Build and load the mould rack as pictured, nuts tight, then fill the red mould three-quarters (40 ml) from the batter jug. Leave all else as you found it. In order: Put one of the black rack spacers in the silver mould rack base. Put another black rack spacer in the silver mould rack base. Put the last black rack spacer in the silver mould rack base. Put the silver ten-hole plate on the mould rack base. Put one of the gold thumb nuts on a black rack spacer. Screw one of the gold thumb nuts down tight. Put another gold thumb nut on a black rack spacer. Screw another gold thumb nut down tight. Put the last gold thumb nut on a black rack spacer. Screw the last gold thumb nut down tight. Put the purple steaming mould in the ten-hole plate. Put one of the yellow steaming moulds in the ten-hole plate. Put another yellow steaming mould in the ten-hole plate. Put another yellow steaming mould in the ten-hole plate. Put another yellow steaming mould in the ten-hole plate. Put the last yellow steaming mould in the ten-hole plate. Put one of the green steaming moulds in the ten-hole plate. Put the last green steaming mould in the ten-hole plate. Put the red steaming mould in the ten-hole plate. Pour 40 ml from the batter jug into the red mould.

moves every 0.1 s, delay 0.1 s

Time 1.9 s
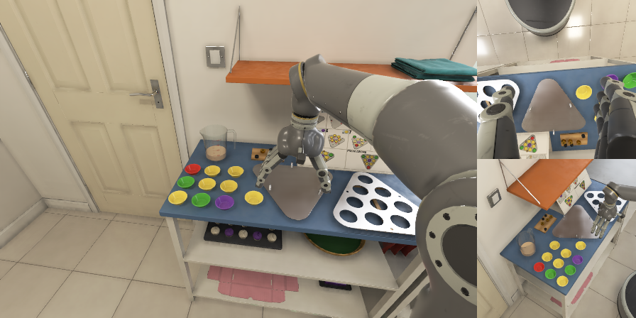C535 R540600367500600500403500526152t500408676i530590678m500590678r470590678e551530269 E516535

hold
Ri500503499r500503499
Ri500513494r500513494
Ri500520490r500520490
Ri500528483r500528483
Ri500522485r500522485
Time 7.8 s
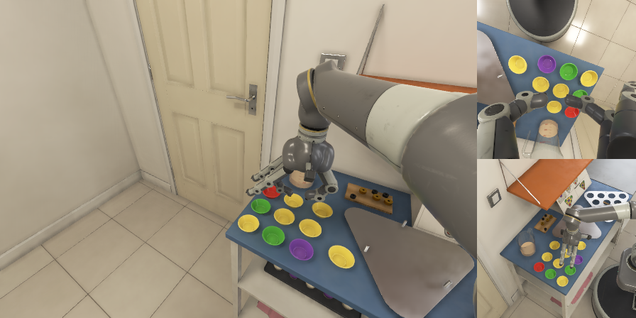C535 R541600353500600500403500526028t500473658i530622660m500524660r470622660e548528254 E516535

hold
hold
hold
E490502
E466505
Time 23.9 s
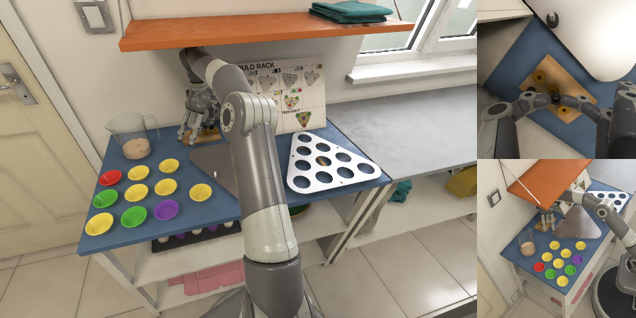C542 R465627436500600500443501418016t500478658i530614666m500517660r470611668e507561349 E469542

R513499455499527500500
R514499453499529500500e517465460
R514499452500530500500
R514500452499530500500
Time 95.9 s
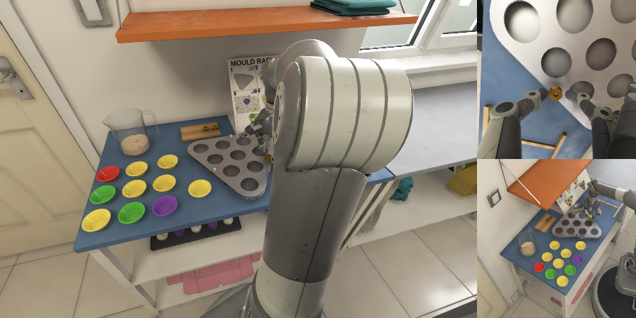C542 R527622391498600502439498579033t500471676i530624657m500527678r470621661e525527294 E469542

R499500500500453500500
R500500500500454500500
R500500499500453500500
R500499499500453500500
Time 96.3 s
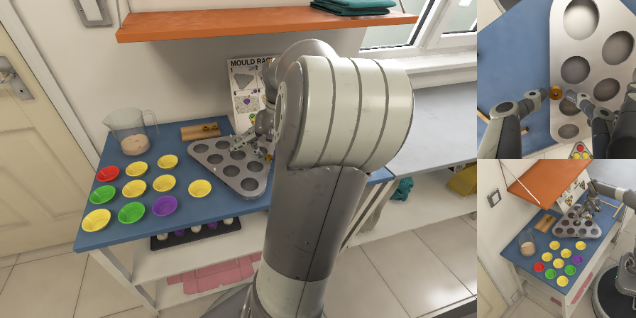C542 R527622391498600501402498519033t500471676i530624657m500527678r470621661e525527295 E469542

R501499500500453500500
R501500500500454500500t500501500m500498500r500504496
R500501500500466500500t500505500m500494500
R499501500500485499500
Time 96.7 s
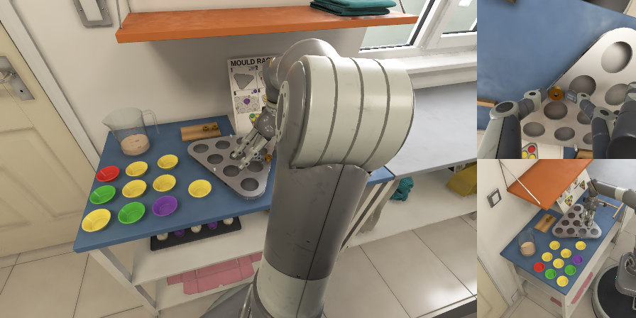C542 R527622390498600499414498449032t500471676i530624657m500527678r470621661e526527296 E469542

Rt500505500m500495500
R500500500500501500500t500502500m500497499r500504496
R500500500500513500500t500504498i500497502m500493497r500502498
R500500500500533500500t500507497i500493506m500488495r500498501
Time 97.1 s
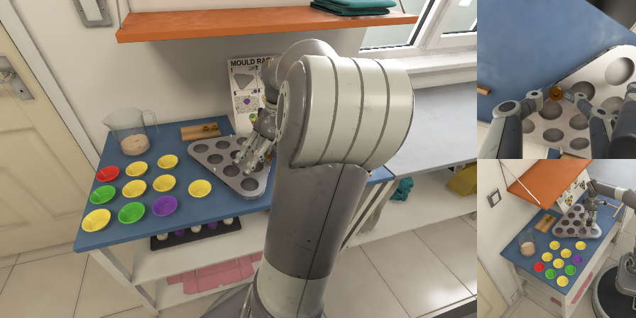C542 R527622391499600499420498440024t500475676i530624657m500522678r470620661e526527296 E469542

R500500500500544500500i500493506r500495504
R500499500500547500500t500508498i500492506r500494505
R500499501500547500500t500507498i500492506r500496503
R500499500500547500500i500492506r500497502
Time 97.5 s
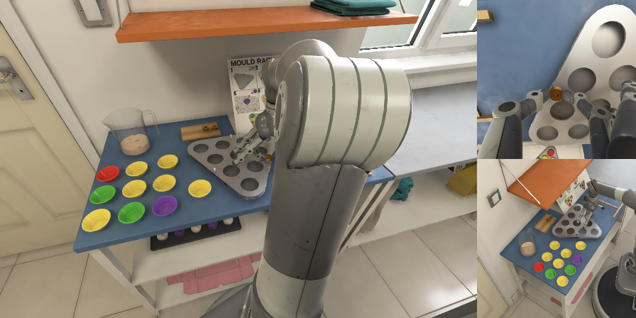C542 R527622391498600500400498502022t500475676i530615665m500521678r470612668e525527296 E469542

R500499500500547500500i500492505r500497502
R500499500501547500500i500492505e502499497
R500499500501547500500i500492505r500497501
R500499500500547501500i500492504r500498501
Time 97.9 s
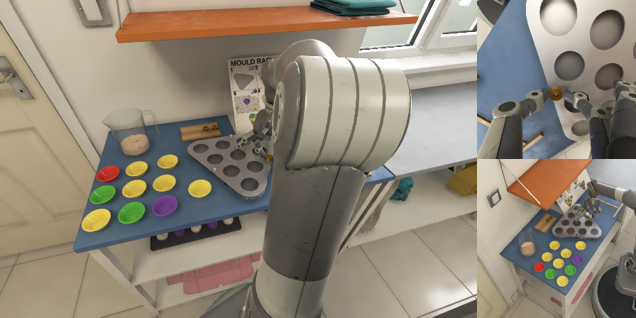C542 R527622391499600502426498568022t500476676i530606671m500521678r470609670e525527294 E469542

R500499500500547501500r500497502
R500499500500547500500i500496502r500494503
R500499500500547500500i500495502r500495503
R500499500500547500500
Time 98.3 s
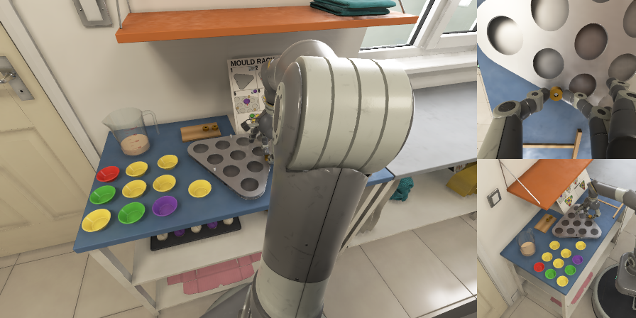C542 R527622391500600502490498599022t500476676i530599674m500521678r470603673e525527294 E469542

R500499500500547500500m500489497r500497501
R500499500500547500500
R500499500500547500500
R500499500500547500500r500496501
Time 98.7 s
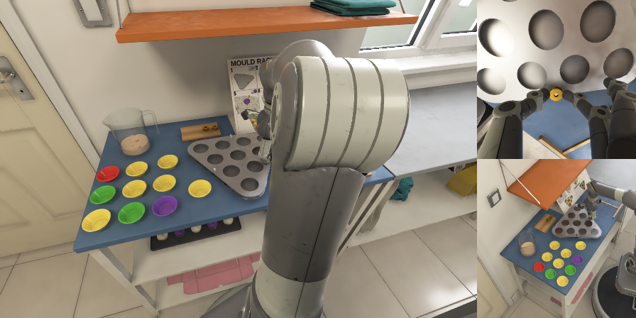C542 R528622391501600501558498581022t500476676i530595676m500521678r470599675e524527295 E469542

R500499500500547500500
R500499500500547500500
R500499500500547500500
R500499500500548500500
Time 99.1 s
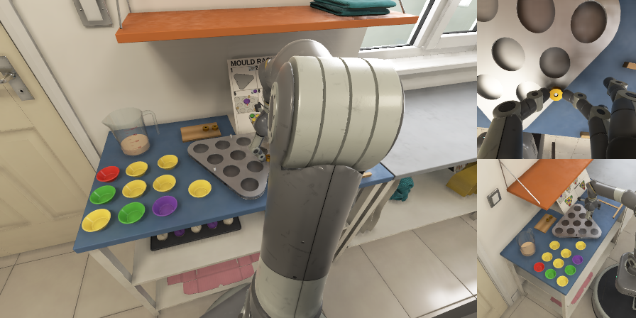C542 R528622391502600500598498522022t500476676i530595676m500521678r470595676e523527296 E469542

R500499500500549500500
R500499500500550500500
R500499500500549500500
R500499500500549500500
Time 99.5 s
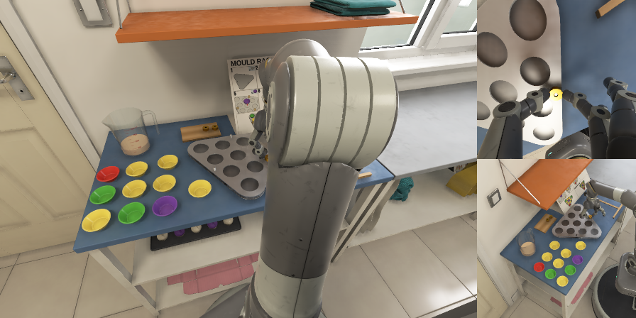C542 R528622391501600499586498449022t500476676i530595676m500521678r470595676e523527296 E469542

R499499500500549499500
R500499500500549499500
R500499500501549500500
R500499500501549500500
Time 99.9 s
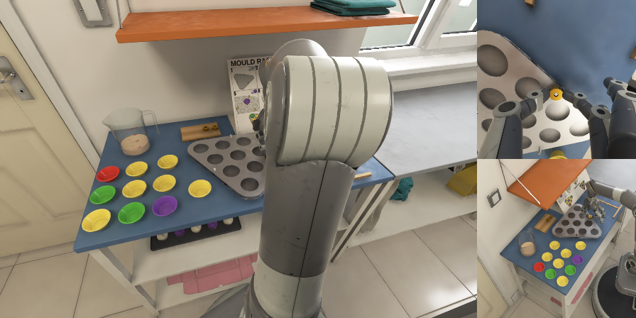C542 R528622390501600498527498404022t500476676i530595676m500521678r470595676e522527297 E469542

R500499500500541500500t500504499m500493498
R500499500500522500500t500501500m500499500
R500498500500506500500t500499500m500501500
Rt500497500m500502500
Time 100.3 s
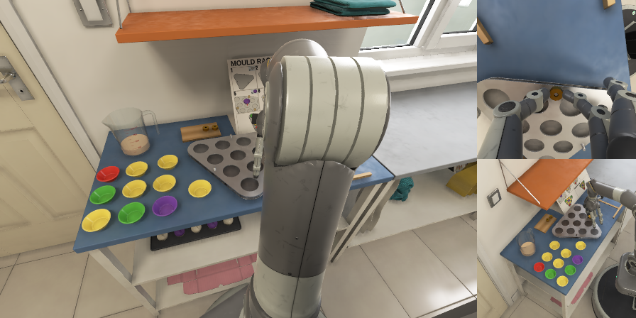C542 R527622391500600498480498402023t500475676i530595676m500522679r470595676e522527297 E469542

Rt500496500m500503500
Rt500496500m500503500
Rt500498500i500507497m500504500r500507497
Ri500518490r500518490
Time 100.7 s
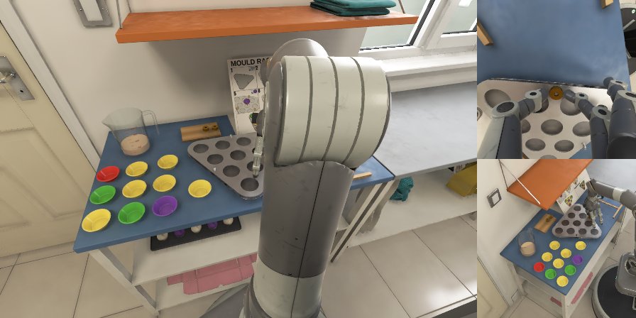C542 R527622391500600498480498402030t500471676i530595676m500525679r470595675e522527297 E469542

R500500500500498500500i500520488m500502499r500520489
R500500500500481500500i500518488r500519487
R500500500500462500500i500513490r500513490e504500500
R500500500500453500500i500509493r500508493
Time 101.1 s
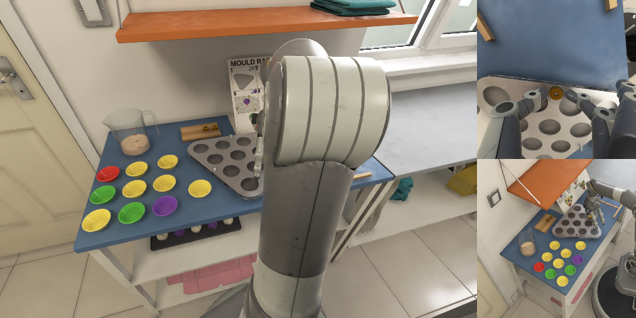C542 R527622391500600498500498400033t500471676i530617663m500527678r470617663e523527297 E469542

R501500500500451500500i500506495r500505496
R499500500500450500500
R500500500500451500500
R500500500500451500500i500501499
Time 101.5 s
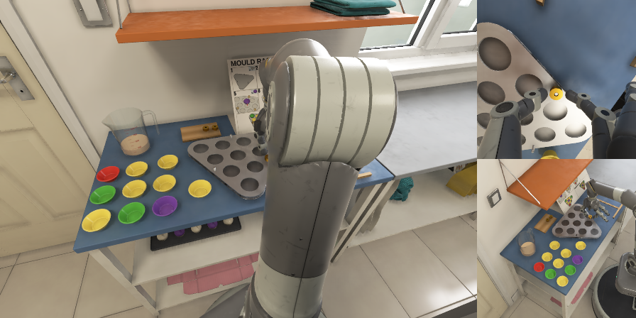C542 R528622391501600499569498428033t500471676i530624658m500527678r470624657e523527296 E469542

R500500500500451500500
R500500500500451500500
R500500500500451500500
R500500500500452500500
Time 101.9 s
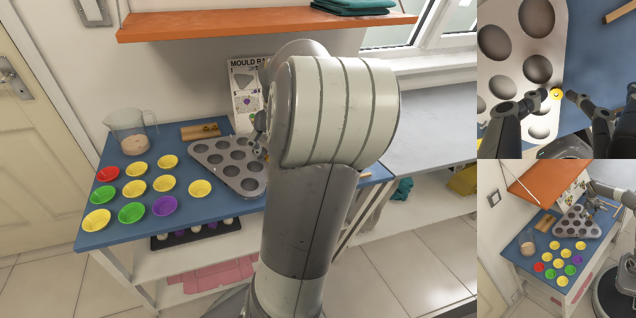C542 R528622391502600500600498495033t500471676i530624657m500527678r470624657e523527295 E469542

R500499500500453500500
R500500500500453500500
R500500500500453500500
R500500500500453500500
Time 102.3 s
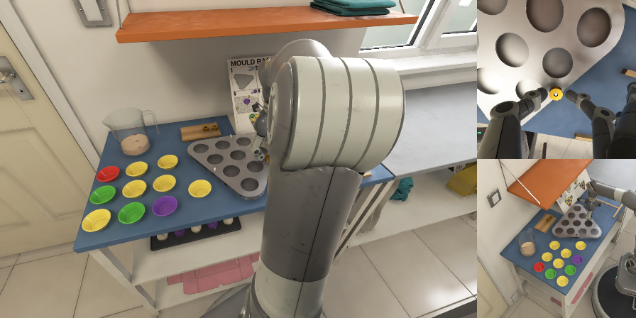C542 R527622391502600502578498563033t500471676i530624657m500527678r470624657e523527294 E469542

R500500500500454500500
R500500500500454500500
R500500500500453500500
R500500500500453500500
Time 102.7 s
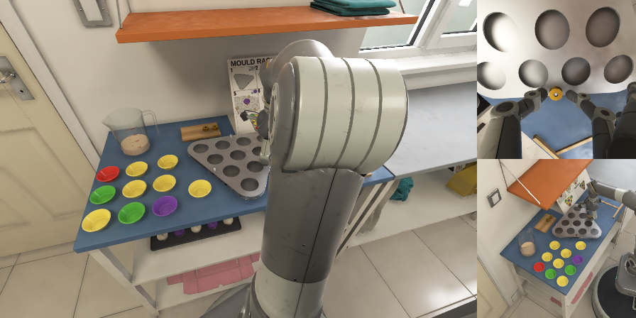C542 R527622391500600502517498599033t500471676i530624657m500527678r470624657e524526294 E469542

R500500500500454500500
R500499500500454500500
R500499500500453499500
R500500500500453499500e505501502
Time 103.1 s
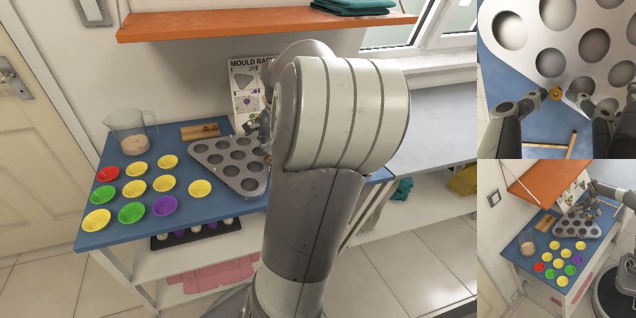C542 R527622391499600502455497589033t500471676i530624657m500527678r470624657e524527294 E469542

R500501500500454500500
R501500500500454500500
R499500500499453500500
R499500499499453500500
